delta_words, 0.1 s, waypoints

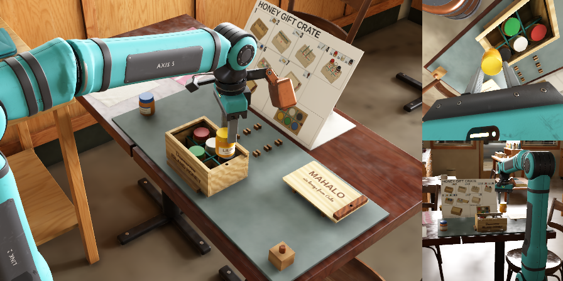R 47 753 963, 0 100 0, -26 0 97, 42. Camera 934, 0 63 78, 100 -1 0

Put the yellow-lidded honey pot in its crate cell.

R left 38 up 9 away 34 cw 6 close 10
